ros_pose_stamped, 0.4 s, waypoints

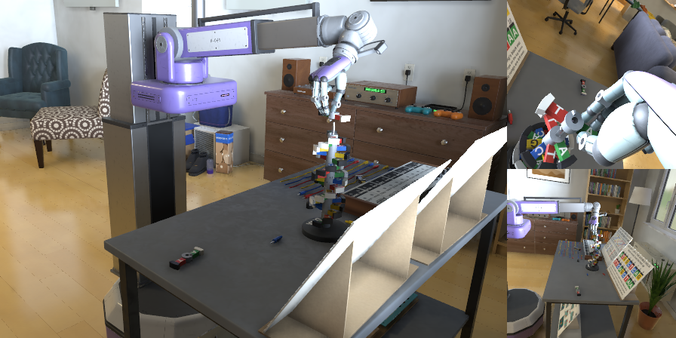R 706 -113 323, 9 -6 -99, -33 -95 3, 9, tips 15 35 122, 23 60 122, 5 58 123, -8 28 64, -17 31 56. Base. Camera 1260 -1090 525, -60 74 -31, 77 63 3
pose: {position: {x: 0.7061, y: -0.1128, z: 0.3228}, orientation: {x: 0.985, y: -0.164, z: 0.048, w: 0.022}}
gripper: {position: 0.0088}
thumb: {thumb_x: 0.0148, thumb_y: 0.0355, thumb_z: 0.1219}
index: {index_x: 0.0231, index_y: 0.0605, index_z: 0.1218}
middle: {middle_x: 0.0052, middle_y: 0.0580, middle_z: 0.1230}
ring: {ring_x: -0.0078, ring_y: 0.0282, ring_z: 0.0644}
little: {little_x: -0.0166, little_y: 0.0305, little_z: 0.0560}
base: {forward: 0.0000, left: 0.0000, turn_left: 0.000}

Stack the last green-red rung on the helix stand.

pose: {position: {x: 0.7078, y: -0.1132, z: 0.3022}, orientation: {x: 0.985, y: -0.164, z: 0.044, w: 0.020}}
gripper: {position: 0.0000}
thumb: {thumb_x: 0.0161, thumb_y: 0.0517, thumb_z: 0.1155}
index: {index_x: 0.0222, index_y: 0.0543, index_z: 0.1207}
middle: {middle_x: 0.0050, middle_y: 0.0465, middle_z: 0.1174}
ring: {ring_x: -0.0080, ring_y: 0.0284, ring_z: 0.0636}
little: {little_x: -0.0159, little_y: 0.0306, little_z: 0.0576}
base: {forward: 0.0000, left: 0.0002, turn_left: 0.000}
